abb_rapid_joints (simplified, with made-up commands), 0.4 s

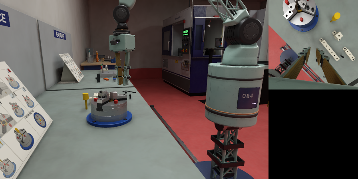R joints 94 37 118 3 25 -47, -5 -668 136, 2 -1 -100, -75 -66 -1, 29. Torso joints 219. Camera 977 -755 307, -96 15 -22, 15 99 -1
MoveAbsJ [93.5,36.8,117.9,2.5,25.1,-47.0], v10, fine, tool0;
g_MoveTo 28.9;
Set_torso [219.1];

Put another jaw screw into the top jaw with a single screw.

MoveAbsJ [100.1,39.5,121.7,0.3,19.1,-51.5], v300, fine, tool0;
